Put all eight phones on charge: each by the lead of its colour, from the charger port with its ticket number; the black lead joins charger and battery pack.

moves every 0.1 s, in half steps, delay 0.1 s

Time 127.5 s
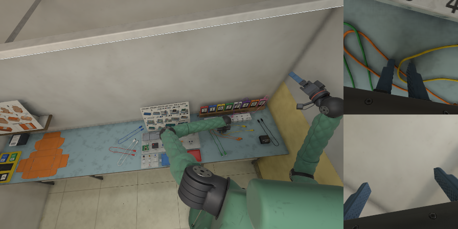C559 R642673394473514595426434489110e665778288 L577855403500600500600500506022e464762361

L502464498
L508434501e504480518
L521412504498496498500e509476525
L542406513491482493500e525486523
L560420517482464488505e542504515
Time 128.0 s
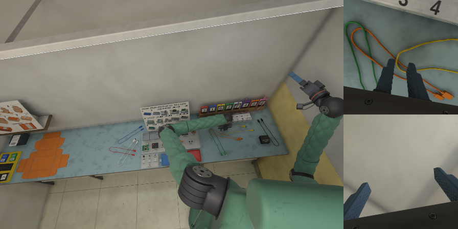C559 R642673394473514595426434489110e665778288 L578845403500600500600500506022e462758364

L577444523476444481500e555522503
L584474526469430476500e559538489
L586496526464424472500e562548476
L586508526466424472500
L583520524466424472500
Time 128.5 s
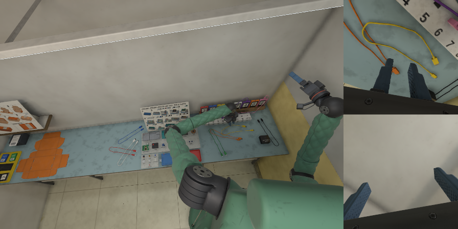C559 R642673394473514595426434489110e665778288 L599831411524595481581491558027e474764363

L580528525468426472500
L567536522475440477500
L554544516482456484500
L535542508489472491500
L516534502498488496500
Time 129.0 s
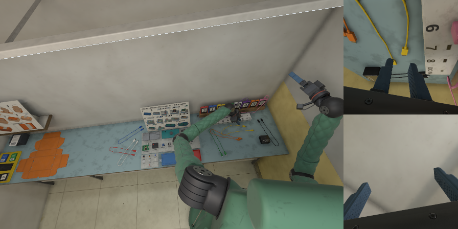C559 R642673394473514595426434489110e665778288 L618839417555581481534499594027e487778353

L504518500
hold
L500498498
hold
hold
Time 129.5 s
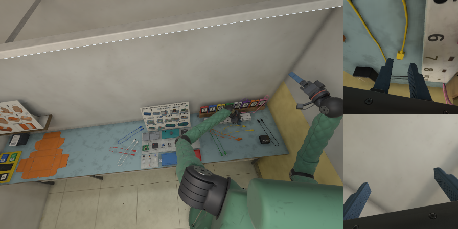C559 R642673394473513595426434489110e665778288 L620844418557580482529500596027e489780351

hold
L509500495
L521508491500498500500
L535518488500496498500e543504503
L541528485
L535532488
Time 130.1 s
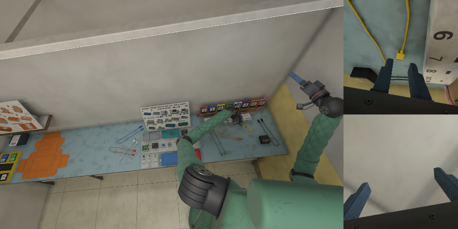C559 R642673394473514595426434489110e665778288 L624847417558580483528500596027e493781350

L521530491500498500500
L511522495
L505514495
L500506498
hold
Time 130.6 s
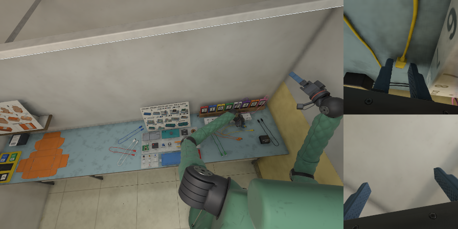C559 R642673394473513595426434489110e665778288 L630854415559579483527500596027e499783349

hold
L500498498500500500473
hold
hold
hold
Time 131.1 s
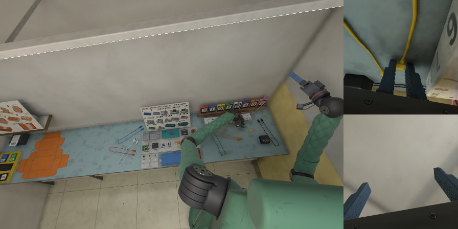C559 R642673394473513595426434489110e665778288 L630855415559579483527500596017e499783349

hold
hold
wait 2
L500484498
L498468498502502502500
L492450499509506505500
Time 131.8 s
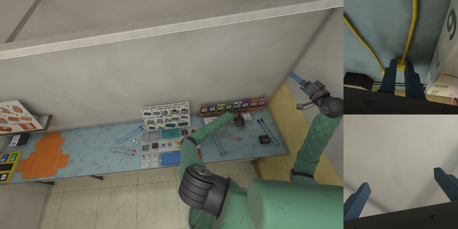C559 R642673394473513595426434489110e665778288 L630853415558579484527500596015e499783349

L484434500516512512500
L474434503529522525500
L464440506543532537500
L456450505549540542500e487444560
L449458508554542546500e487444556
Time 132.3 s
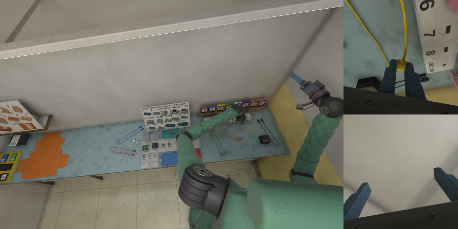C559 R642673394473513595426434489110e665778288 L623838416538592497547483587015e492775357

L443468509554542546500e487450546
L443474509554540546500e488456538
L441480509554540546500e490460531
L439484509556542546500e487464528
L439490509554540544500e486470522
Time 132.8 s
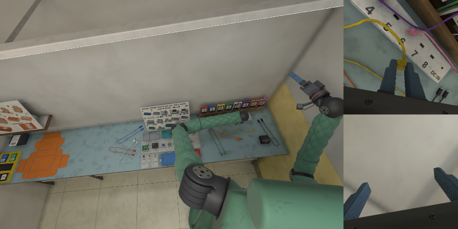C559 R642673394473513595426434489110e665778288 L608831419504592538584476549015e484762368

L443498511552538544500e488476516
L456520515551538542500e503486510
L470538522549536540500e517496506
L485538540534524528500e527502507
L493524557518514514500e525498509
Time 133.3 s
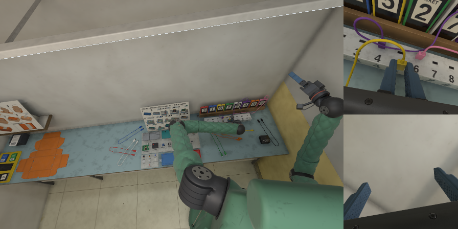C559 R642673394473514595426434489110e665778288 L595837424494565576600498510015e481756372

L496512553507506505500e521496508
L498502534
L500496514
hold
hold
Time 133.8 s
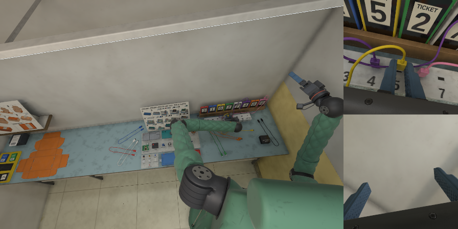C559 R642673394473514595426434489110e665778288 L595840435494561579600502506015e483755373

hold
L500500498
L500502498500500498500
L502504498
L500504498
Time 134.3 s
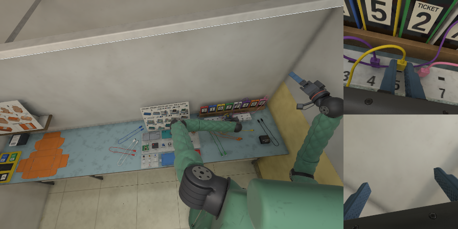C559 R642673394473514595426434489110e665778288 L595840435494561579600501506015e483755373

L500506498
L500510498
L502512498
L502514498
L500516498
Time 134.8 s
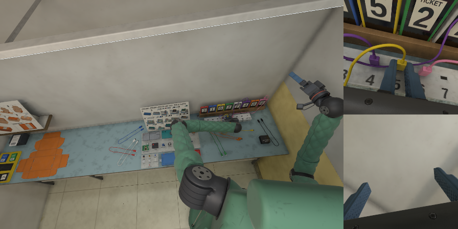C559 R642673394473513595426434489110e665778288 L595843435495560580600501506015e484757372

L500516498
L500514500
hold
L500504498
L500498496e509494505
L500496496
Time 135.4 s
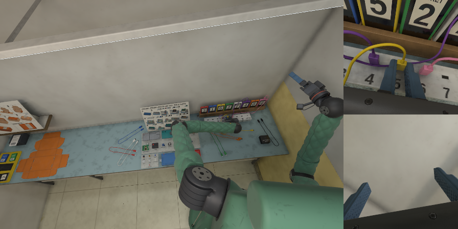C559 R642673394473513595426434489110e665778288 L595844435495560580600501506015e485758372

hold
hold
hold
L500496496500500500514
L500496496500500500513
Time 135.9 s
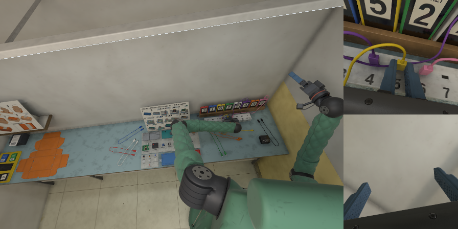C559 R642673394473514595426434489110e665778288 L595844435495561579600501506015e484756372

hold
hold
hold
hold
L505488487
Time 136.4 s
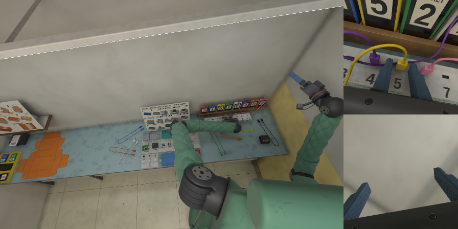C559 R642673394473513595426434489110e665778288 L594843435495561579600501506028e484756372

L509480475498498500500
L523472457496496497500
L538470445488490487503
L546474444473476473500e523518491
L547480456461464458497e521522487
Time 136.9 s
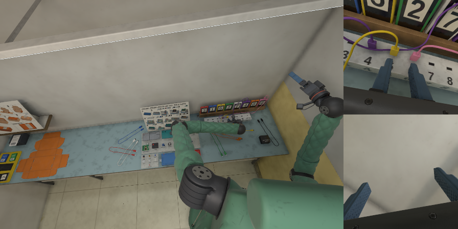C559 R642673394473513595426434489110e665778288 L600838425495567574599494512031e485758371

L546486464454458451500e516528480
L544490466452458449500e511532476
L549490468449458448500e509532473
L549492468449458448500e510536469
L547494470451458447500e508540465
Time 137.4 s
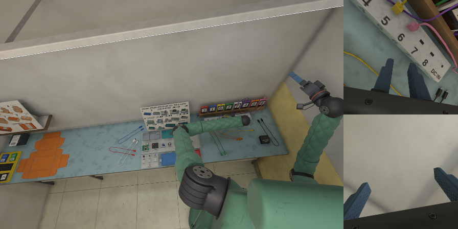C559 R642673394473514595426434489110e665778288 L613836416510592538576468557026e486765366

L549496470451456447500e507544459
L549498472451456447503e511546454
L549500472451458447497e512548448
L547506472451458447500e513554442
L547510472454458449500e518556435
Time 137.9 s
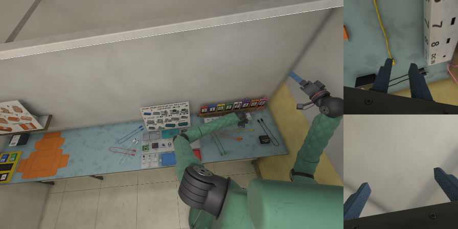C559 R642673394473513595426434489110e665778288 L626836409547588507529477593024e486777354

L545520472461466458500
L539530475472474467500
L526532483486484482500
L513526490495494493500
L504514498
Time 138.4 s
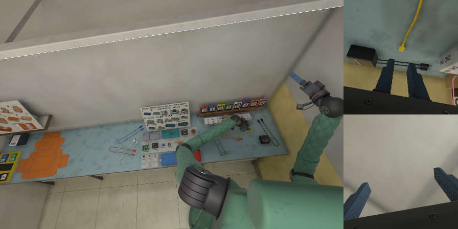C559 R642673394473513595426434489110e665778288 L636843404570571499502500600023e490789339

hold
hold
hold
L510502497500500500500
L522508497
L536518496500498500500
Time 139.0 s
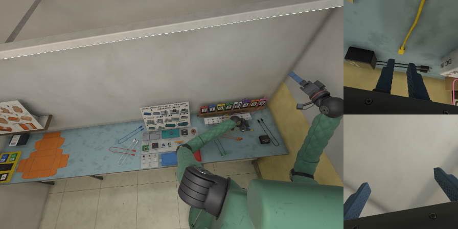C559 R642673394473513595426434489110e665778288 L637845404570571499502500600023e491790338

L542526497
L536532498
L524530497e543500505
L512524497e529498505
L504514500
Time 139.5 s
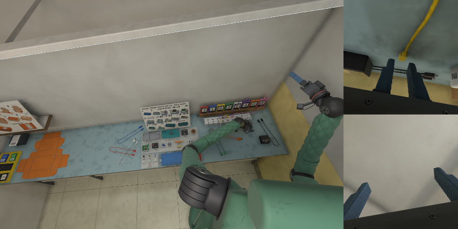C559 R642673394473513595426434489110e665778288 L646852404570571499501500600023e501791337

L500506498
hold
L500498498500500500477
L500498498
hold
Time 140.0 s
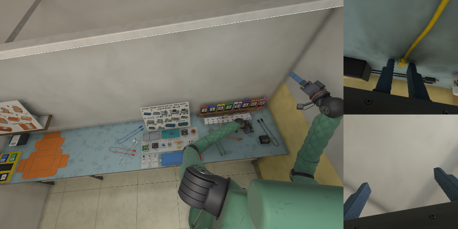C559 R642673394473513595426434489110e665778288 L646855404571571499501500600023e502791337

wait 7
L498498498
hold
hold
hold
L498484498
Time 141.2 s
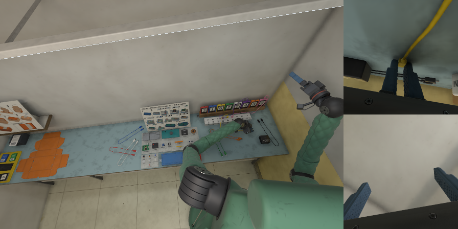C559 R642673394473513595426434489110e665778288 L646855404571571499501500600011e502791337

L496468498
L490440503504502502500
L483420508509508507500
L467408514516518518500e477458559
L452408520528528531500e473440580
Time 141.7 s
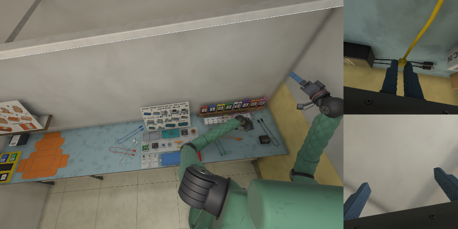C559 R642673394473513595426434489110e665778288 L644844405569572500503497600011e498789339

L437412530539538542500e473428590
L427428533544544547500e476424587
L414434541547548553500e474418586
L408444541547548553500e475418576
L405452544549546553500e471422564
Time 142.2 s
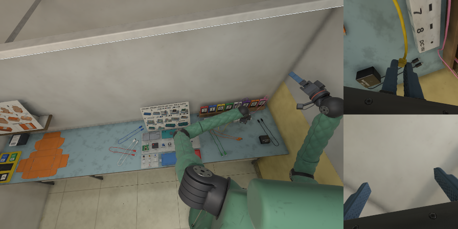C559 R642673394473514595426434489110e665778288 L627823413539591511542471586011e487771360

L405458544549546553500e470428554
L401460548549548553500e466428548
L403462552547546553500e465432541
L404464556547544553500e462436533
L406466560546544551500e459440527
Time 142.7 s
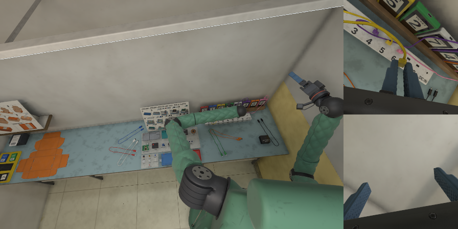C559 R642673394473513595426434489110e665778288 L598812428504588547589475539011e474751374

L416470569541540543500e458446521
L428478575532530532500e467458514
L455498578519518520500e493476511
L481516575509508511500e519494510
L498526549
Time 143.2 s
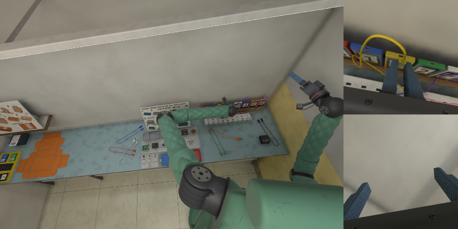C559 R642673394473514595426434489110e665778288 L579808448495571571600499508011e463738378

L503524522
L502512504
hold
hold
hold
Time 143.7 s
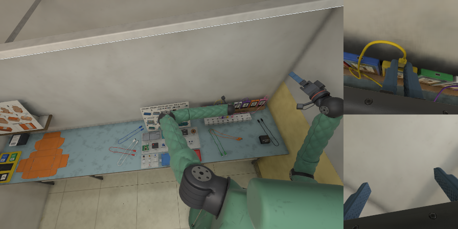C559 R642673394473513595426434489110e665778288 L579813453495570571600499507011e465739379

hold
hold
L504498498
hold
hold
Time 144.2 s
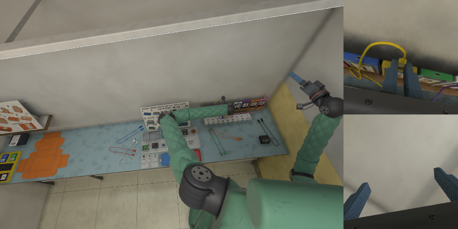C559 R642673394473514595426434489110e665778288 L579813453495570571600499508011e465739379

hold
L502496498502502500500
L504498498502504502500
L502502498
L502502498
L502506498
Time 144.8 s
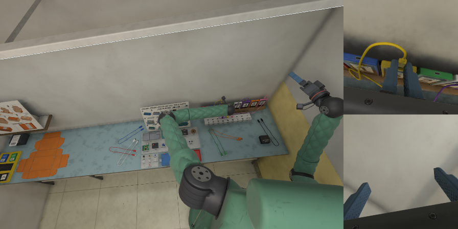C559 R642673394473514595426434489110e665778288 L580813453496569572600500506011e466739379

L502508498
L500508498
L500510498
L500512498
L500516500
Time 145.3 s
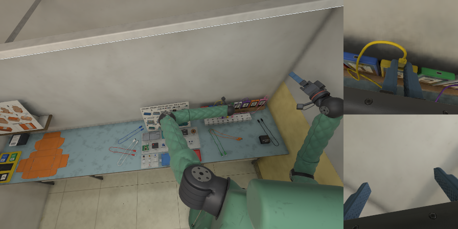C559 R642673394473513595426434489110e665778288 L580815454496569572600500506011e466740378

hold
hold
L502502496
L501496494
L500494496
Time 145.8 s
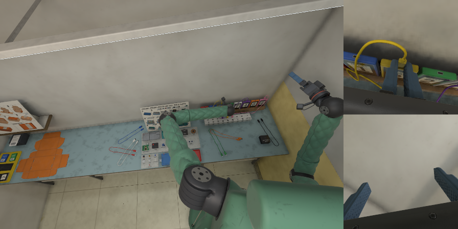C559 R642673394473513595426434489110e665778288 L580816454496568573600500506011e466741378

hold
hold
hold
hold
hold
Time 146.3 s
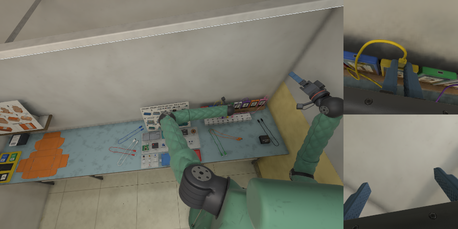C559 R642673394473514595426434489110e665778288 L580816453496570572600500506011e466741378

L500492498
hold
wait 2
L502494496500500500515
L502494496500500500513
hold
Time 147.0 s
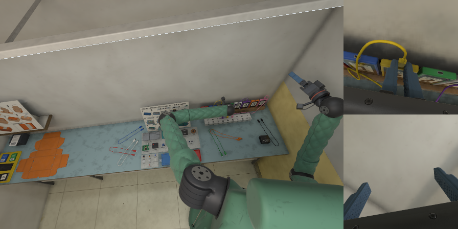C559 R642673394473514595426434489110e665778288 L579816453496570572600500506011e466740378

hold
hold
hold
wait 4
L502498498
hold
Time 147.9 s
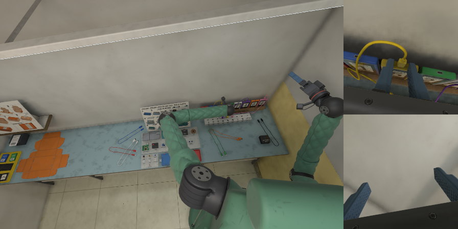C559 R642673394473514595426434489110e665778288 L580815453496570572600500506024e466740378

hold
hold
L501490488e511498505
L501482474e505494505
L502474453
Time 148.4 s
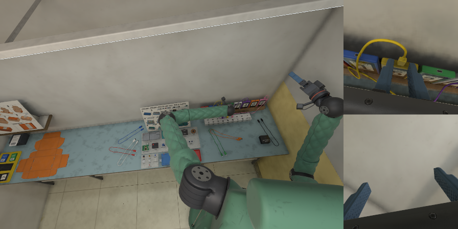C559 R642673394473514595426434489110e665778288 L580815453496570572600500506024e466740378

L502474429494504503497
L495486410481518508500
L484500399467532512500e462474499
L460520404457542515500e447460498
L439534415450546518496e441456495
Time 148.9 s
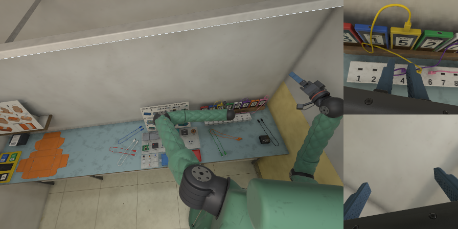C559 R642673394473513595426434489110e665778288 L578812433501578562600505493021e457736377

L426546424446548519500e445460493
L425552432448548516500e459468493
L431562442450548516500e480480498
L446568454454542516500
L460574467463532512500
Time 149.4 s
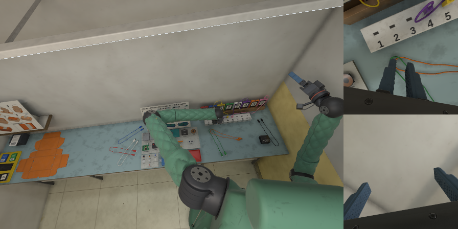C559 R642673394473514595426434489110e665778288 L559827413504599515583505444017e443726375

L478566481479520507503
L486552488489510505500
L495532495496504502500
L502512496500500500496
hold
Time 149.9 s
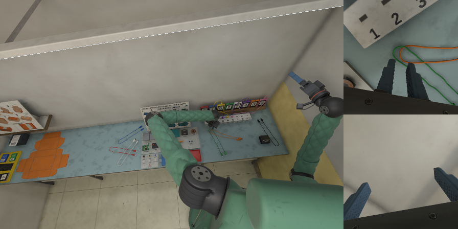C559 R642673394473514595426434489110e665778288 L554841410500600500575500433020e446730374

L500496498500500500500
hold
hold
hold
L502512496500500500496
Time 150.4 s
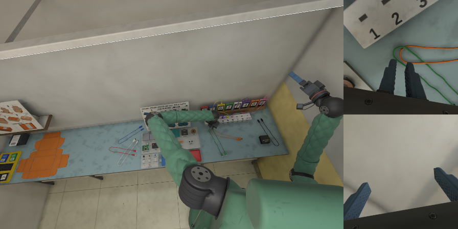C559 R642673394473514595426434489110e665778288 L554841410500600500575500434016e446730374

L502528496
L501546494e526524501
L502554496502500500500e530528500
L503542496e528526501
L500530496
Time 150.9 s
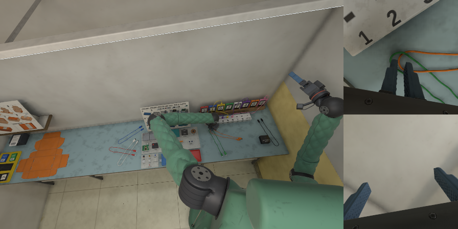C559 R642673394473514595426434489110e665778288 L554852409500600500575500434012e449734374

L500518498
L500512496
L502506496
L502504496500500500496
hold
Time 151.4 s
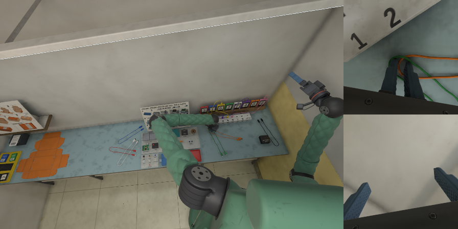C559 R642673394473513595426434489110e665778288 L554856409500600501575500434013e451737373

hold
L502502496500500500497
hold
hold
hold
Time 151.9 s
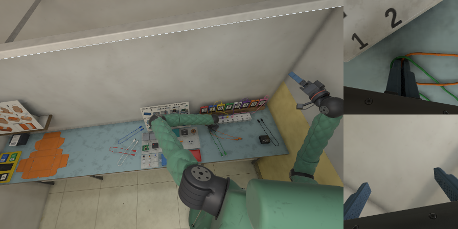C559 R642673394473514595426434489110e665778288 L554856409499600501575501434003e451737373

hold
L503500494
L503494494
L507486491498496498500
L509476491498490498500
L511466491500482500500
L513458488500474500500
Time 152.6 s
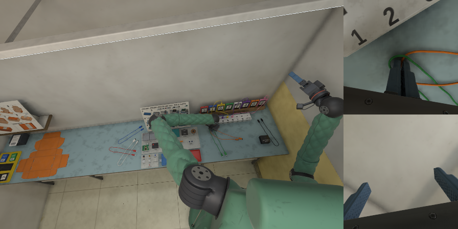C559 R642673394473514595426434489110e665778288 L556853408500600500578500438003e450737373

L516452486500466500500
L520448485500458500500
L526444483500448500500e511498507
L528444481500440500500
L530442480500434500500
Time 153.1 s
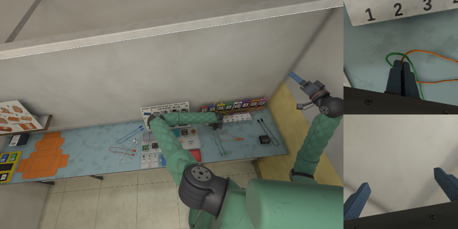C559 R642673394473513595426434489110e665778288 L560841405500600500595500468003e449735373

L530444480500434500500
L530440482500436500500
L528434483500438502500e515500508
L524428483500446502500
L520420485500454500500
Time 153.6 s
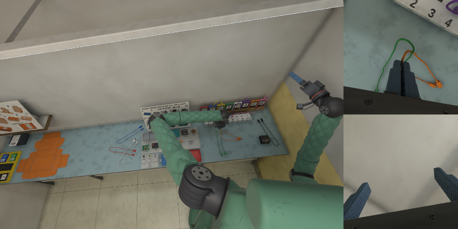C559 R642673394473513595426434489110e665778288 L569824400499600500595500532003e449736373

L515412488500464500500
L509406493500472500500
L500402496500480500500e498470514
L492404499500490500500e494462515
L487406506500496500500
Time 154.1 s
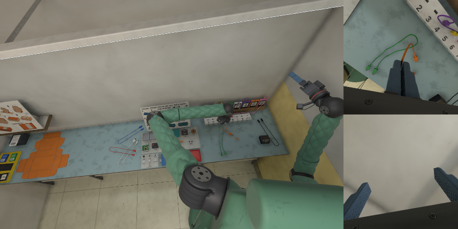C559 R642673394473513595426434489110e665778288 L571802399500600500582500557003e448730375

L481414508
L479428509
L479442509
L481456506
L483470506
